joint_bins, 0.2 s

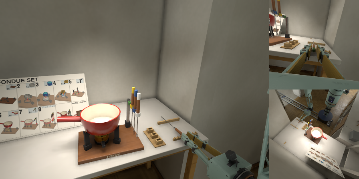R joints 26 83 110 -28 -100 -6, 899 -247 750, 100 3 -2, 3 -100 0, 23. Torso joints 160. Camera 462 223 1200, 87 -36 -34, -37 -93 3

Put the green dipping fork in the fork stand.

128 130 127 128 128 128 34 128
